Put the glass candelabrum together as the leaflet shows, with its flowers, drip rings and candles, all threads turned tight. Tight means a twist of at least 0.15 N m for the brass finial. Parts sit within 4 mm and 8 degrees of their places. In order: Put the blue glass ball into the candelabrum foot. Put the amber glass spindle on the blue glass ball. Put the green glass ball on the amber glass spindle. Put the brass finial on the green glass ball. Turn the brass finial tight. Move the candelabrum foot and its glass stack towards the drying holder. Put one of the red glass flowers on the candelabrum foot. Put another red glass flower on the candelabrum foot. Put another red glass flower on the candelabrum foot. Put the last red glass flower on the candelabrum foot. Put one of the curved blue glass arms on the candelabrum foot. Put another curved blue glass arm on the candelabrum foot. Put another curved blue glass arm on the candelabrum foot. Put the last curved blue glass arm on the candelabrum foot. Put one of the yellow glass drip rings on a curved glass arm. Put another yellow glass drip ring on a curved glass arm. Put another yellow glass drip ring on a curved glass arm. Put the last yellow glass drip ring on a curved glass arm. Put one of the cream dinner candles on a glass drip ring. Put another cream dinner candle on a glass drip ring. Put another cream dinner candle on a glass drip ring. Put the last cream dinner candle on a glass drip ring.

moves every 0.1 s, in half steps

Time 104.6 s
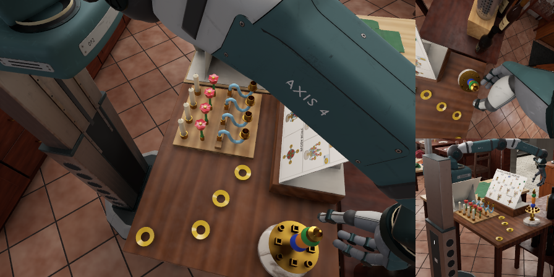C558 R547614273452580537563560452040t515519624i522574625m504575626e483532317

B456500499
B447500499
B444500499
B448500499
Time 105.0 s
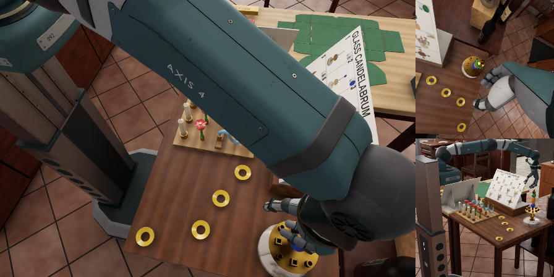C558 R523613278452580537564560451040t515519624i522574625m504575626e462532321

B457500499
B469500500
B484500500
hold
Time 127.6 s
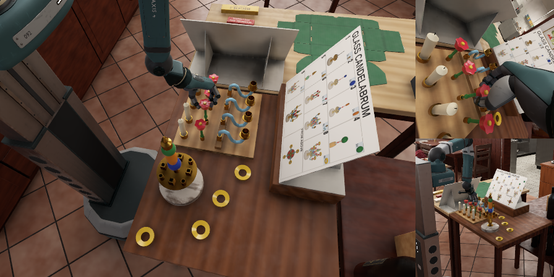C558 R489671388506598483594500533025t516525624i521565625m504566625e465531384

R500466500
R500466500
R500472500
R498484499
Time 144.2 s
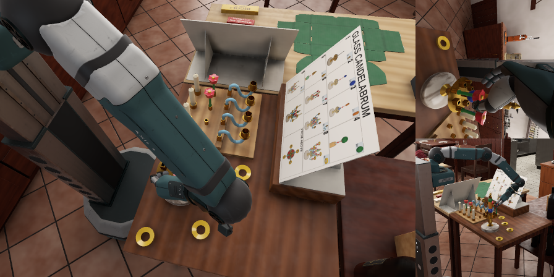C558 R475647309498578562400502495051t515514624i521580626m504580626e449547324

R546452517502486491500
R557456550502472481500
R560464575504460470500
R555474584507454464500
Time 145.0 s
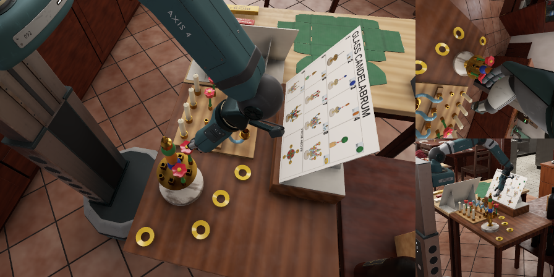C558 R496635338493575566430543444054t515512624i521581626m504581625e457520345

R526500581506442461500
R523504579506442461500
R519508578505442463500
R516508578502440463500
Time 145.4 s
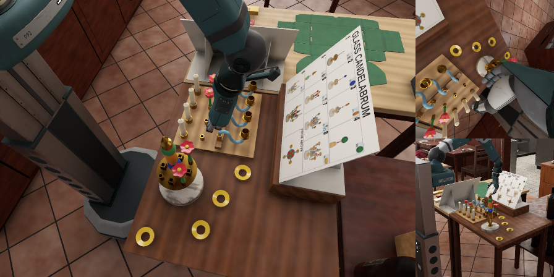C558 R501636356485575565475561424054t515512624i521581626m504581625e457510357

R514510577502440463500
R512514577501440464500
R509516577498440465500
R506518578498440465500
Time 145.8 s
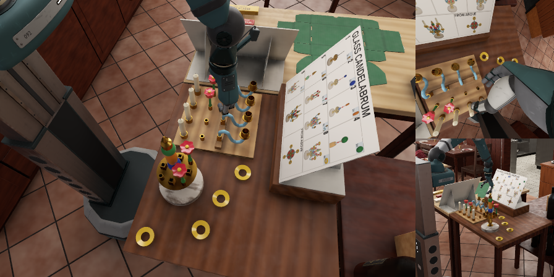C558 R504639373478580556527561425054t515512624i521581626m504581625e457505368

R502522579495440465500
R501524581495440465500
R498526584492440465500
R495530587492440465500
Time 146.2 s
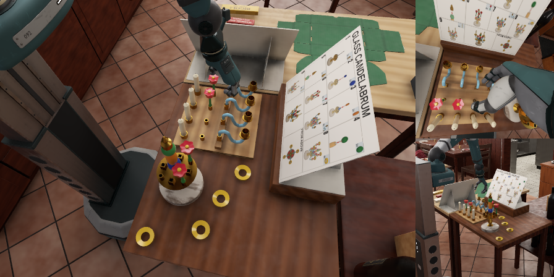C558 R504644390476588542572545447054t515512624i521581626m504581625e457505379

R491536589491442464500
R487542591491442464500
R480548593490442465500
R478554593490446465500
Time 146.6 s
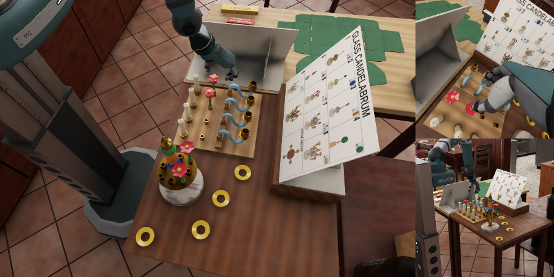C558 R502653408485596525597519483054t515512624i521581626m504581625e459513391

R477558582491454470500
R478556565494464476500
R483544543497478485500
R489532522499488492500
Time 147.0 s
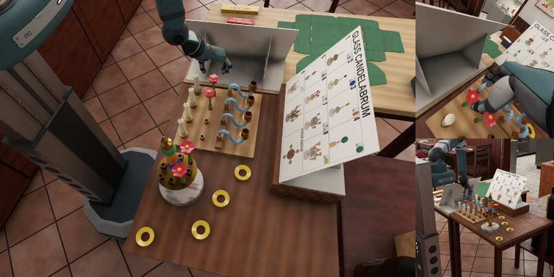C558 R498664421497598517600501510054t515512624i521581626m504581625e460525402

R495518509
hold
hold
hold
hold
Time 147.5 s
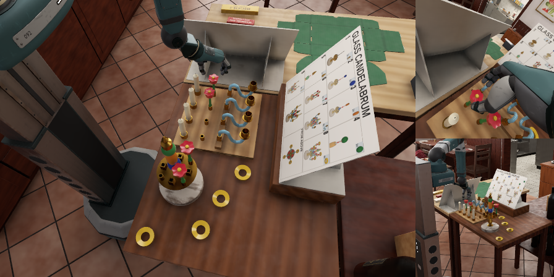C558 R497666423498598517599500511054t515512624i521581626m504581625e460527403

R502514501
R502530501
R500540500
R500538500
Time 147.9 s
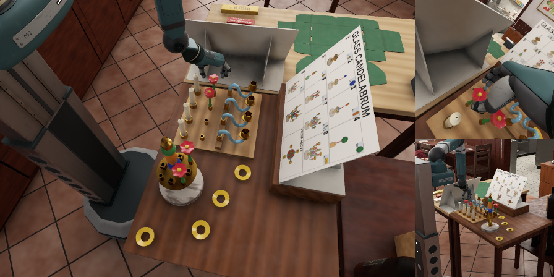C558 R497671423498598517599500511054t515512624i521581626m504581625e461533403

R500530500
R498520499
R500510500
hold
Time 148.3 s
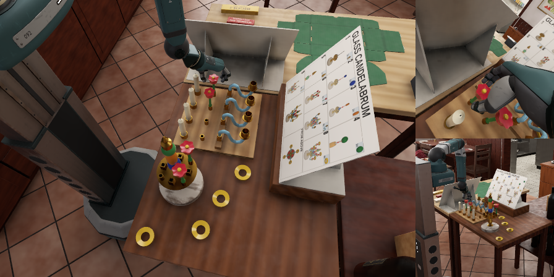C558 R497676423498598517599500511054t515512624i521581626m504581625e461537404

hold
Rt500506500i500495500m500495500
hold
Rt500506500i500495500m500495500
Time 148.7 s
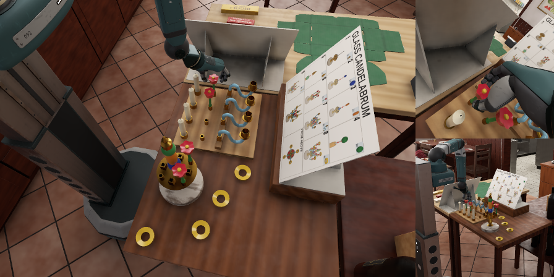C558 R497676423498598517599500511045t515517624i521577626m504577625e461537404

Rt500504500i500495500m500495500
Rt500504500i500494500m500495500
Rt500504500i500494500m500495500
Rt500504500i500494500m500495500
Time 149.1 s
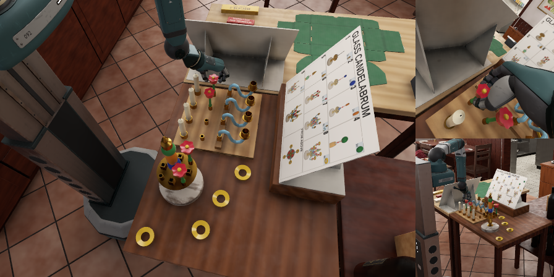C558 R497676423498598517599500511034t515522624i521570626m504571625e461537404

Rt500504500i500494500m500495500
Rt500504500i500494500m500495500
Rt500500499i500499500m500495500
Rt500502500i500498500m501500500
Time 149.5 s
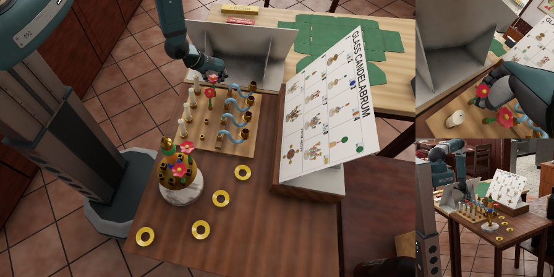C558 R497676423498598517599500511029t515522624i521566626m504566626e461537404

Rt500507499i500495499m500500499
Rt501513498i500492498m500498499
Rt501511498i500493498
R500498500t501511498i500492498m500496499
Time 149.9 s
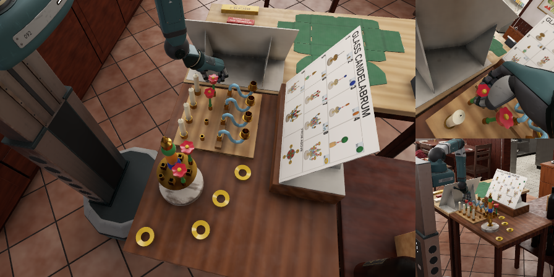C558 R497676423498598517599500511026t515525625i521565626m504567625e461538404

R500488500
R500476500
R498470499
R500468500t501512498
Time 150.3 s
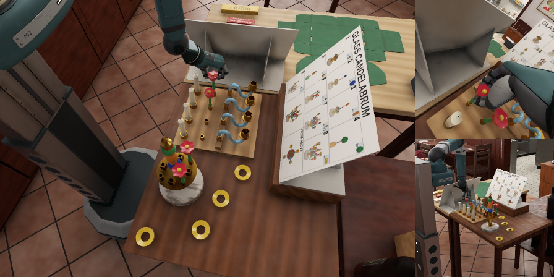C558 R497671423498598517599500511026t515524625i522565626m504566625e461533404

R500466500t501512497i499492498
R500464500m500496499
R500470500i499491497
R500480500t501512497
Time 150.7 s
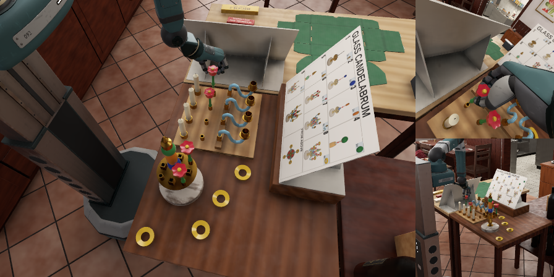C558 R497665423498598517599500511025t515525624i521565626m504566625e460527403

R500488500
R500496500t502513497
hold
Rt502514497
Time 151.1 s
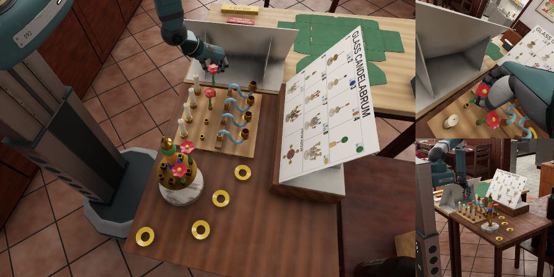C558 R497664423498598517599500511025t515525624i521564625m504566625e460525403

hold
Ri499490497m501496498
hold
hold
R500472497
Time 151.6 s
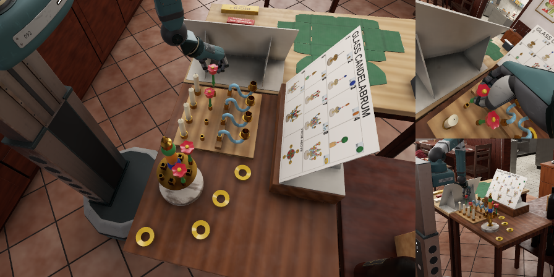C558 R497664423498598517599500511025t516525624i521565625m504566625e460525403

R499440494
R500416487500502500500
R499404479500504500500
R500398469500506500500
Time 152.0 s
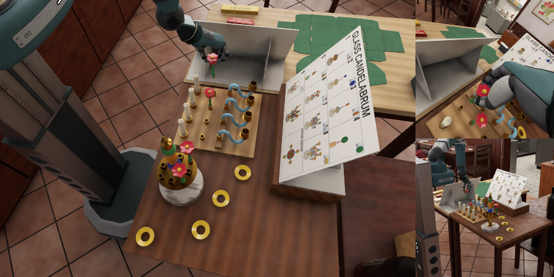C558 R497647420499598517600500510025t516525624i521565625m504566625e455510400

R499400460500508500500
R498404452500510500500
R496410445499512502500
R495416437499514502500
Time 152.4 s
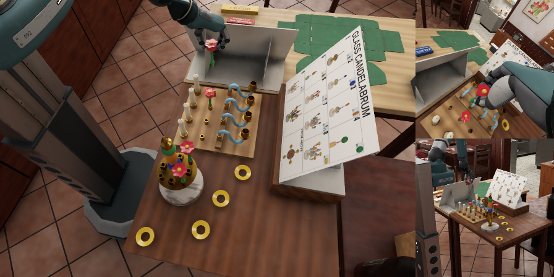C558 R497627410500599517600499502025t516525624i521565625m504566625e445491391

R495420428499516502500
R493424421499516502500
R491430417499518502500
R490438411499520502500
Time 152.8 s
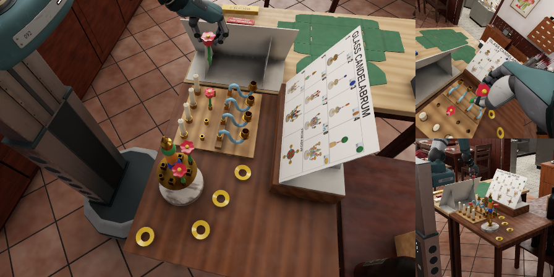C558 R495610395502599517600500490025t516525624i521565625m504566625e433477381

R488444407499522502500
R485450402497522500500
R482456399497524500500
R480464395499526502500
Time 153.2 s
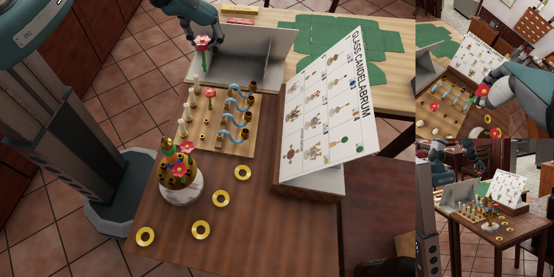C558 R492599375504599516597500474025t516525624i521565625m504566625e421469373

R477470393499526502500
R475478392497526500500
R471486391497526500500
R467496390499528502500
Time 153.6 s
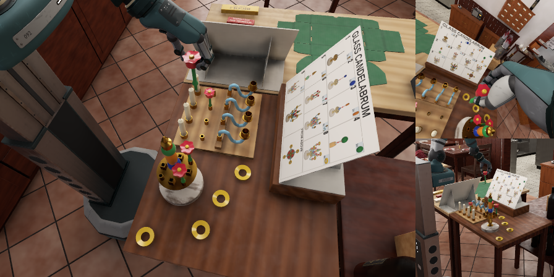C558 R487594354507599514590500456025t516525624i521565625m504566625e413466367

R464504390499528502500
R463514391497528500500
R460524394497526500500
R454540402499526502500
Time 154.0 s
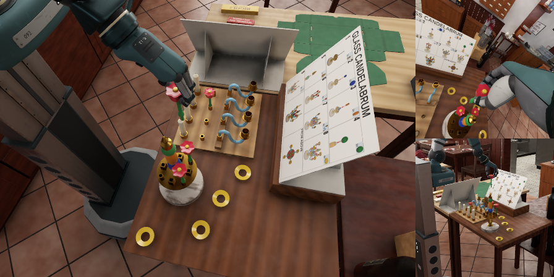C558 R479597332509599512579500439025t516525624i521565625m504566625e413467359

R452552411499524502500
R450568425499522502500
R450580438499518502500t500514496m500496499
R453592459497514500500
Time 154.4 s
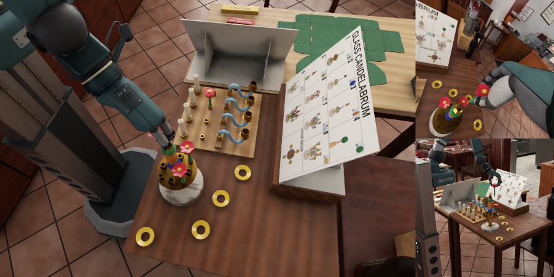C558 R470610317510599511568501427025t516525624i521565625m504566625e420475346

R457598477497510500500
R461600497
R467600512
R474590522
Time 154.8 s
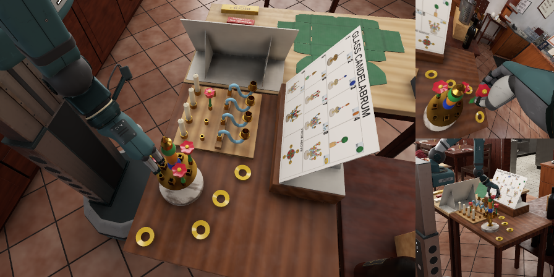C558 R462631316510599509565501424025t515525624i521565625m504566625e433492333

R480576527500498500500
R488552524
R492532516500498500500
R495514509
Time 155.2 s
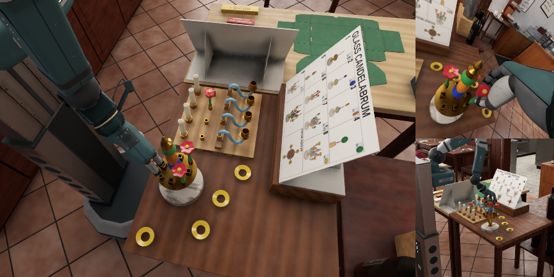C558 R459644321510599510566501425025t515525624i521565625m504566625e440504328

hold
hold
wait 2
R500504500t502514497
R500510500500502497500
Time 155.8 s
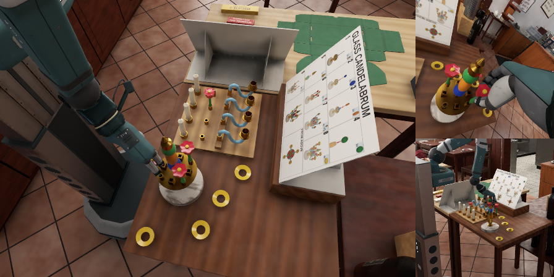C558 R459645321510599510566501425025t515525624i521565625m504566625e441505328

R500512500
R498514499
R498520499
R500524500
